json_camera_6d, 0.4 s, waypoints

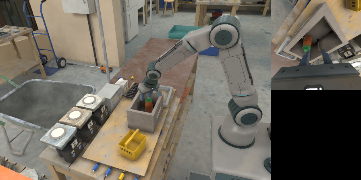R 57 38 1139, -15 59 80, -85 33 -41, 41. Base. Camera 867, -6 -82 -57
{"arm": {"position": [0.057, 0.038, 1.139], "rotation": [0.499, 0.741, -0.449, -0.853, 0.329, -0.405], "gripper": 0.041}, "base": [0.000, 0.000, 0.000]}

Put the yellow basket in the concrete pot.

{"arm": {"position": [0.036, 0.067, 1.095], "rotation": [0.798, 0.564, -0.212, -0.532, 0.496, -0.686], "gripper": 0.042}, "base": [0.000, 0.000, -0.001]}
